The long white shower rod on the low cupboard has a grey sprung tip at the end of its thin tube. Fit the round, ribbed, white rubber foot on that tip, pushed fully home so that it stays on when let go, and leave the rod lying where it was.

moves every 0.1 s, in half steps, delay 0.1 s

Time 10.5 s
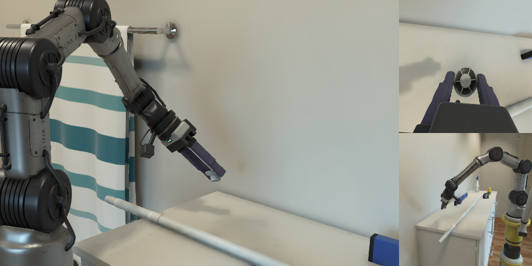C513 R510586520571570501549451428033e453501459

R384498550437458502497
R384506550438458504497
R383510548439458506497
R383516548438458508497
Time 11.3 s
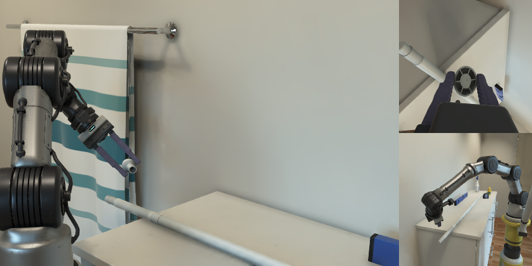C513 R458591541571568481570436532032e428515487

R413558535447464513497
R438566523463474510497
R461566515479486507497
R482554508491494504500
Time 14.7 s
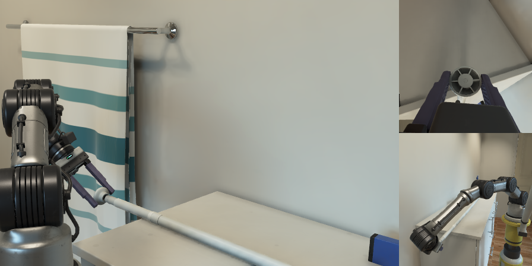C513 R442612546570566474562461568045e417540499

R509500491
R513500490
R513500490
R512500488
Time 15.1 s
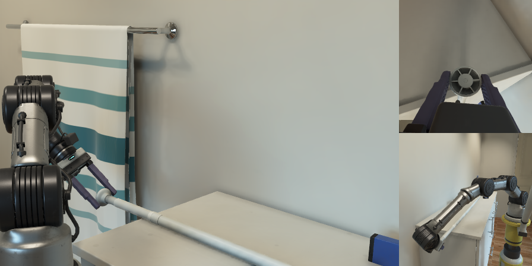C513 R444612544570566474562461568045e418538498

hold
hold
hold
R500500500500500500527
hold
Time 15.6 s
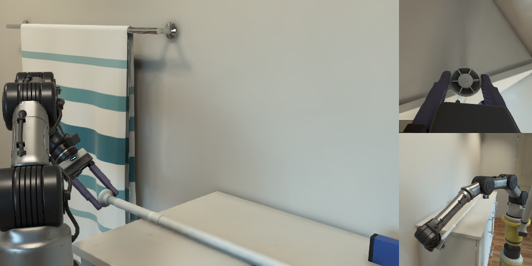C513 R445612543570566474562461568045e419536498

hold
hold
hold
hold
R500498500507508501500
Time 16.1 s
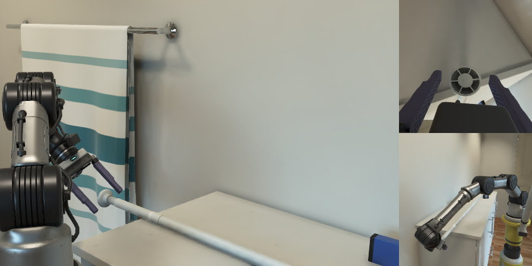C513 R445612543570566474562461568072e419536498

R496492502520520504500
R496488502534534507500
R496488500543548509500
R497490499549560511500
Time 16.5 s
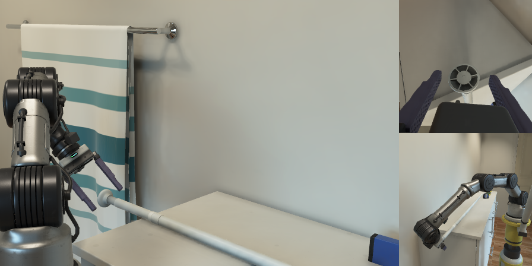C513 R445611543564572474572454552072e421533497

R499490498547564512500
R501490497542566512500e533472481
R501492497540570511500
R501494497534568511494
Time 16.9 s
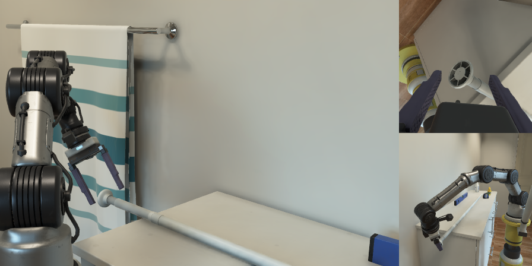C513 R444608543546586476588452496072e428525493

R501496497527562512500
R503500497522554510491
R504504498516542506500
R502504499509526505500
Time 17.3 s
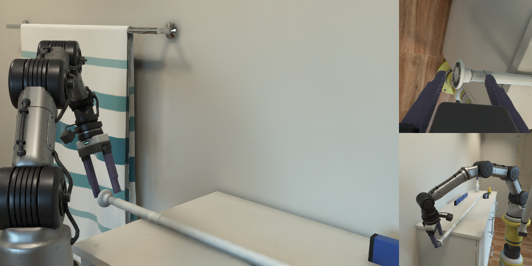C513 R445608542527594479577465446059e434520489

R501502497
hold
R500500500500500500500
hold
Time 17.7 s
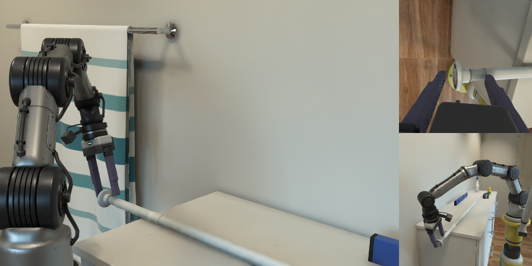C513 R445608542523595479570469436059e436519489

R500504500500500500494
R502512499
R505514496500500500494
R506508495
R506508493500500500494
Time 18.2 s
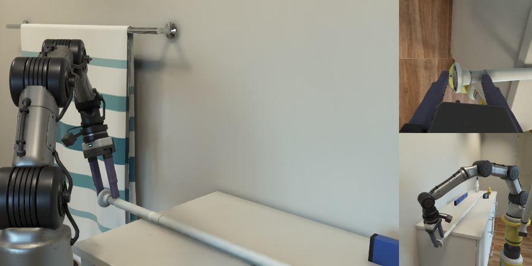C513 R445610542523595480570469436049e436519489

R507508490
R503508492498500501491
hold
hold
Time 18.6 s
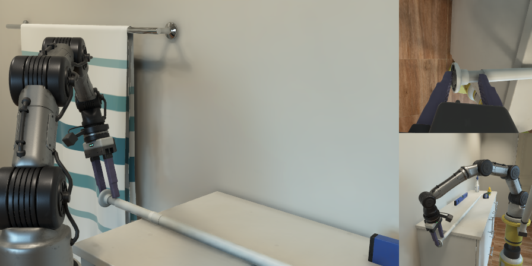C513 R446609541523595480570469435037e437518488

hold
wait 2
R495504502498500501522
R488498508
R480492518
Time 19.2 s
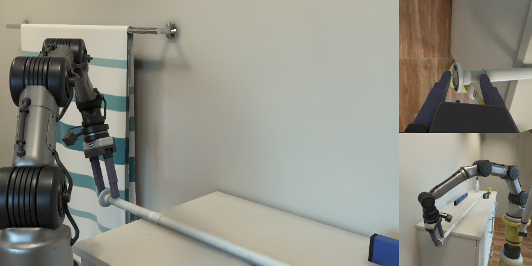C513 R446609542522595479570469436051e437519489

R475492522
R477496521
R479498521
R484500514
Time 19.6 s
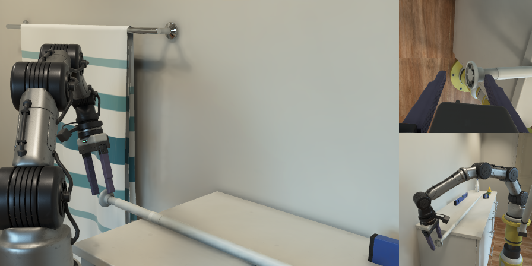C513 R441608547522595479570469436058e434522491

R491500509
hold
hold
hold
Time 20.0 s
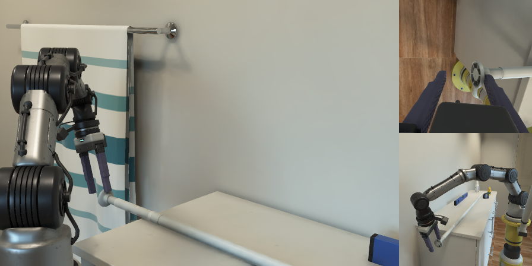C513 R439608548523595479570469436058e433524493

R505484496500500500522
R508468490
R510450484
R512440477
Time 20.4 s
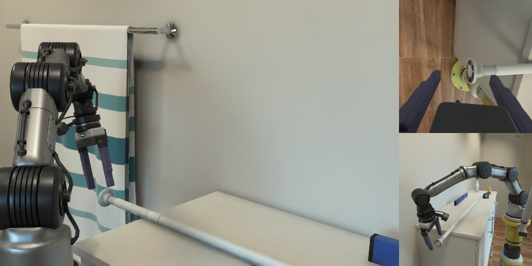C513 R440603546522595479570469436080e433521492

R511436475
R509440476
R506448480
R505460482
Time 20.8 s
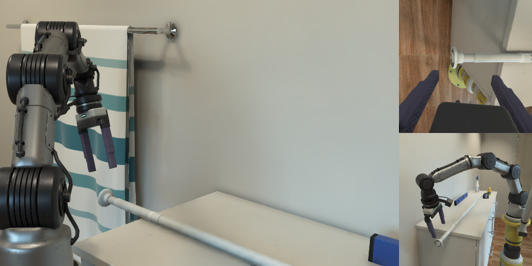C513 R442590541522595479570469436080e435511485

R504478489
R501494497
hold
hold
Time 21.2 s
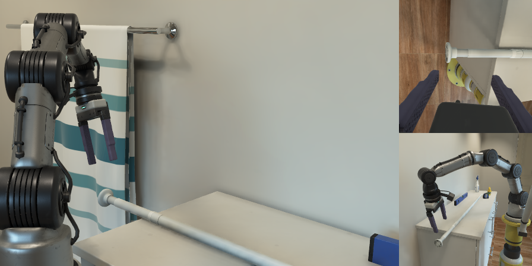C513 R443585540522595479570469436080e435507482

hold
hold
hold
hold
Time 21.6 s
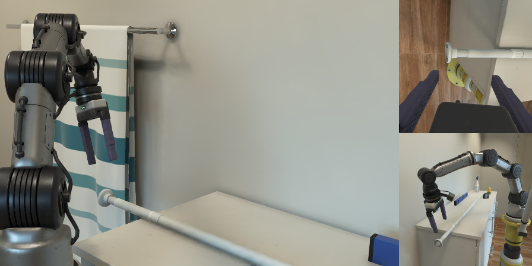C513 R443585540522595479570469436080e435508483

hold
hold
hold
hold
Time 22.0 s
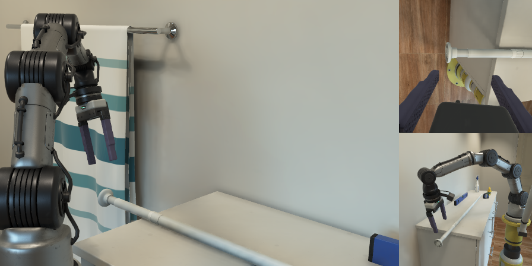C513 R443585540522595479570469436080e435508483

done
